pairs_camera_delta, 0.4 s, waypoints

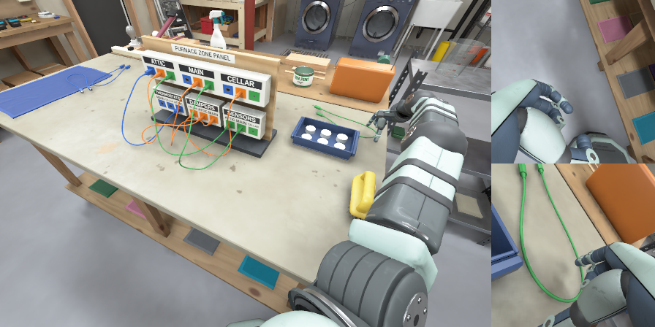R 482 -122 779, -9 69 72, 13 -71 70, 60, tips 13 -10 103, 13 89 104, 5 37 63, -8 34 55. L -508 202 270, 75 17 64, 65 -33 -68, 20, tips 14 -17 90, 14 -62 91, 5 -37 62, -8 -34 55. Base. Head -37 46. Camera 505, 0 -69 -72

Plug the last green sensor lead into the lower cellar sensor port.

R: position x=-1 y=+4 z=+3 rotation rx=+0.4 ry=+0.6 rz=+0.2 grip=-21 thumb thumb_x=+0 thumb_y=+16 thumb_z=-9 index index_x=+0 index_y=-13 index_z=-6 middle middle_x=+0 middle_y=-1 middle_z=+0 ring ring_x=+0 ring_y=+0 ring_z=+0 | L: position x=-1 y=-1 z=+0 rotation rx=-0.2 ry=-0.2 rz=+0.1 grip=+1 thumb thumb_x=+0 thumb_y=+0 thumb_z=+0 index index_x=+0 index_y=+0 index_z=+0 middle middle_x=+0 middle_y=+0 middle_z=-1 ring ring_x=+0 ring_y=+0 ring_z=+0 | base forward=+0 left=+0 turn_left=+0.0 | head pan=+0.1 tilt=+0.0
